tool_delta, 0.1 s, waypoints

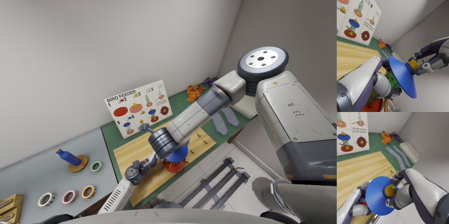R 35 500 255, 0 100 0, 58 0 81, 49, tips 15 15 124, 24 79 125, 7 79 125, -10 40 66, -22 39 60. L 30 581 256, 100 0 3, 3 0 -100, 54, tips 15 -11 125, 24 -79 125, 6 -79 125, -10 -43 56, -22 -42 51. Base. Head -1 47. Camera 731, 0 73 68, 100 0 0

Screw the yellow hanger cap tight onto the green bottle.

R500499500500500501501t499499500i500501500m500500500r500500500l500500500 L500500500500500500486t502485499i499506499m499508498r500500500l500500500 B500500501 E501500
